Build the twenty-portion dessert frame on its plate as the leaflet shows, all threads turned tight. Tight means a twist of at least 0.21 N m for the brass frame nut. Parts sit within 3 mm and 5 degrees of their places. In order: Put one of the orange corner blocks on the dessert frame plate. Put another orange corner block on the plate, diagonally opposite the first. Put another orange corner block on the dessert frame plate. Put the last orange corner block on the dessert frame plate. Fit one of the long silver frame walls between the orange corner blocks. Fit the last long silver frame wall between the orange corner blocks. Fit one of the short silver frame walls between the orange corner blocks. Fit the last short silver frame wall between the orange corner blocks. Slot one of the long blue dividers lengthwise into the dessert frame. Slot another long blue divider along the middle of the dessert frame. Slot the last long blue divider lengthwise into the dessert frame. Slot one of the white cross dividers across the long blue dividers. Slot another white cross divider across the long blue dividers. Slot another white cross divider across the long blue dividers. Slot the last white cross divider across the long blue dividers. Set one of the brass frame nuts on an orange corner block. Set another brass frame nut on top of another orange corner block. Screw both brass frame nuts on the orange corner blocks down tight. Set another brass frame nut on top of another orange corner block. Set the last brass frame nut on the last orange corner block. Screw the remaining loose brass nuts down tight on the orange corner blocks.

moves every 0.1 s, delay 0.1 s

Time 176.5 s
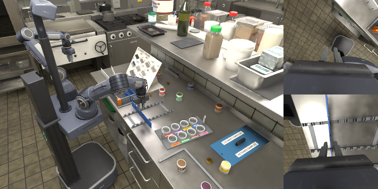C536 R496740526500600500586500550021e471641465 L341696642500600500588500453018e297615580

R499515500
R499508500
hold
hold
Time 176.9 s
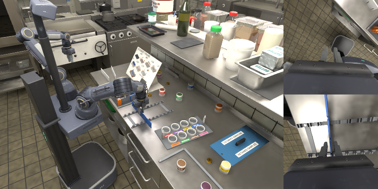C536 R496746526500600500586500550021e473644464 L341696642500600500588500453018e298615580

R500499499500500500479
hold
hold
hold
hold
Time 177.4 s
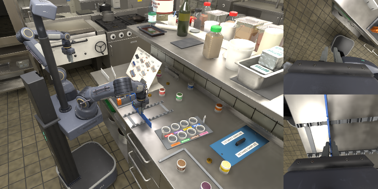C536 R497746525500600500586500550004e473644464 L341696642500600500588500453018e298615580

hold
hold
hold
R499490500
R499479500
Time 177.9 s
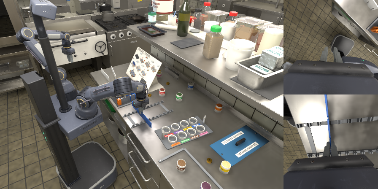C536 R497744526500600500587500550003e473643464 L341696642500600500588500453018e298615580

R499468499
R498462501
R492462509e484482502
R485470520
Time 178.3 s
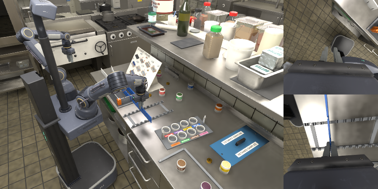C536 R495729527500600500587500550003e465634465 L340696642500600500588500453018e298615580

R478482531
R472494539
R469499542
R469500543e519507529
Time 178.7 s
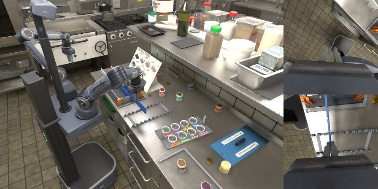C536 R484725543500600499586500550003e469633474 L341696642500600500588500453018e297615580

R470499542e520509531
R470499542e518509535
R469499542e515508540
R469500542e512509542
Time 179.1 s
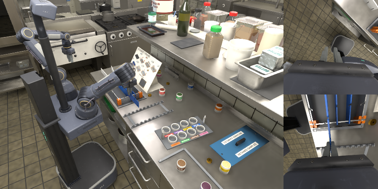C536 R471725562500600499587500550003e477637490 L341696642500600500588500453018e298615580

R469499542e509509544
R469499542e506509546
R469499542e502509547
R469499542e499510547
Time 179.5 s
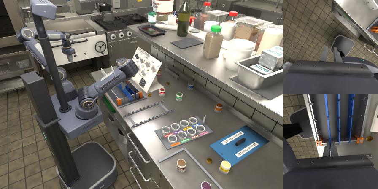C536 R458725581500600499587500550003e480641511 L341696642500600500588500453018e297615580

R472499538
R475501533
R482506524
R488511516
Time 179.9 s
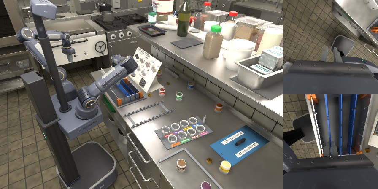C536 R447726596500600499587500550003e477644527 L340696642500600500588500453018e297615580

R493513508
R497512502
R499507499
R500501499
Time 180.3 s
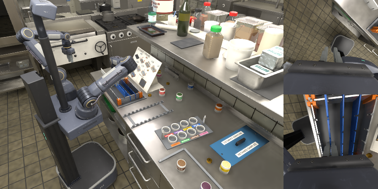C536 R445731598500600500586500550003e477647531 L340696642500600500588500453018e297615580

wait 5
R501499498
hold
hold
hold
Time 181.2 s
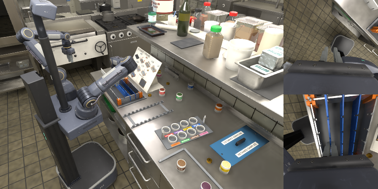C536 R446731598500600500586500550003e477647531 L340696642500600500588500453018e297615580

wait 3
R499503499
R499507500e503506503
R499510499e503508503
R499512499e503507503
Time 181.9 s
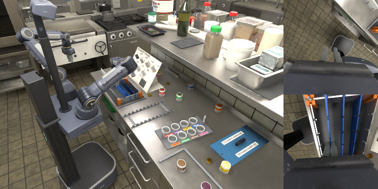C536 R445733598500600500586500550003e478649532 L340696642500600500588500453018e297615580

R500512499e502506503
R500511499e502506503
R499509499
R500508499
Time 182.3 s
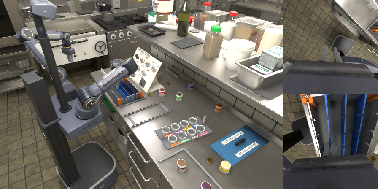C536 R445738598500600500586500550003e479651534 L340696642500600500588500453018e297615580

R500509499
R500510498
R499509499
R500508499
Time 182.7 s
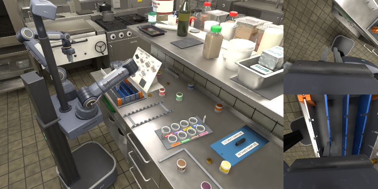C536 R445743598500600500587500550003e479653535 L340696642500600500588500453018e297615580

R500506499
R500505499
hold
hold
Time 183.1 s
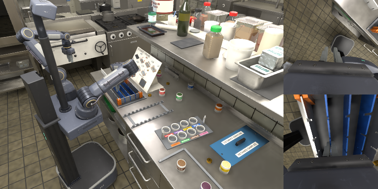C536 R445746598500600500586500550003e479654536 L340696642500600500588500453018e297615580

R500500499501500500515
hold
hold
hold
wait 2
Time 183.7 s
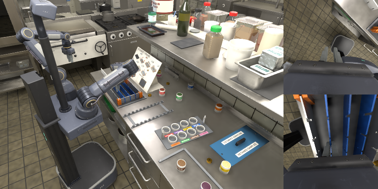C536 R446746598500600500587500550018e479654536 L340696642500600500588500453018e297615580

R499498499 L501500499
R499490499 L505502501500498500500
R500480498500501500500 L512506503500495500500
R502469495500502500500e498486488 L522511507500491500500
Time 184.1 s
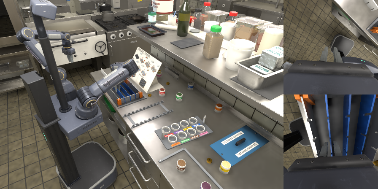C536 R445743598500600501587500550018e479652534 L342697643500600500589500455018e300614582

R506463490500504500500e499482481 L530515511500487500500
R514468478500511500500e500478470 L536517513501484500500
R522476466500517500500e500477459 L539519515501483500500
R526480459500520500500e499477452 L541520515501482500500
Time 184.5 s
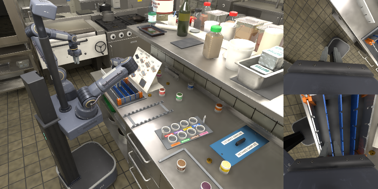C536 R450729592500600501592499539018e478642521 L356704648500600500597500474018e319608592

R527482457499522500500e495477450 L542520516501482499500
R527482457499522501500e490478451 L542520516500482499500
R528483456500522501500e485478451 L541521516500482499500
R527483456500522500500e480477454 L541521516501482499500
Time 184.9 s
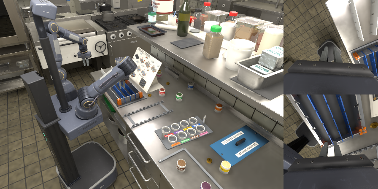C536 R462721573500600501600500508018e474632499 L374713655499600499600501501018e343609603

R525482455499522500500e473477457 L542521516501482499500
R522482454499522500500e466476461 L542521517501482499500
R519482453500522500500e460475465 L541520516500483499500
R515482452500522500500 L537518515500484499500
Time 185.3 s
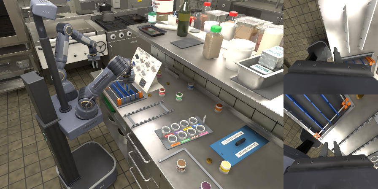C536 R472714554500600500597500474018e459621481 L393723663500600500596500527018e363616610

R512482450499522500500 L533517514501485500500
R508483450499522500500 L527515511501488500500
R506482449500522500500 L522513508500491499500
R505482450500521500500 L512511505500494499500
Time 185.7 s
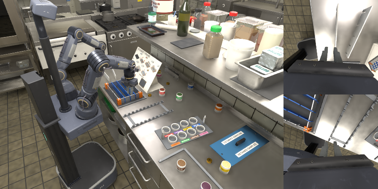C536 R477707532500600500583500444018e431608479 L406730668499600500589501546018e376625615

R505482450500521500500 L505510503
R505484453500520500500 L502505501
R504486457499518500500
R503488464499515500500 L500499499
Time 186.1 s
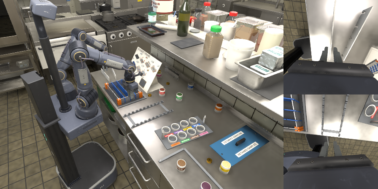C536 R480699511500600501561501421018e413604488 L409734669500600500587500550018e378627616

R502490472499512500500
R501493479499509500500
R501495486500506500500
R500497493
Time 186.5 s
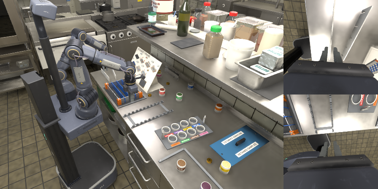C536 R481696500500600500547500412018e410604491 L409734669500600500587500549018e378627616

hold
R499500499
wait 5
R498500500
hold
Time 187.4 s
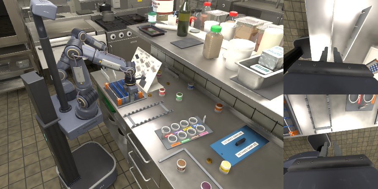C536 R481695499500600500546500411018e410604491 L409734669500600500587500549018e378627616

hold
hold
L499508501
L498518502500499500500
